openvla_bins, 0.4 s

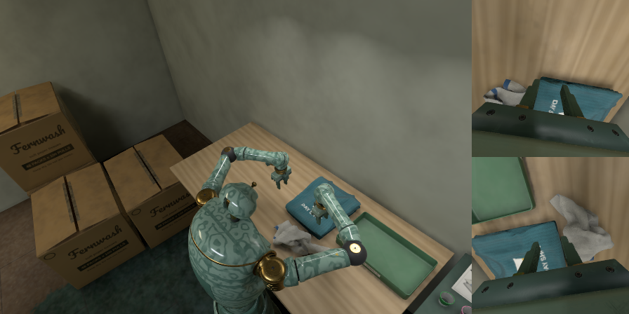R 432 312 1430, 17 72 68, -80 50 -33, 42. L 265 159 1637, 16 71 69, 80 -50 33, 42. Base. Camera 1428, -14 -73 -67

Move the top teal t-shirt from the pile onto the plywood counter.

123 148 160 136 133 120 98 149 175 124 135 133 120 97 128 128 128
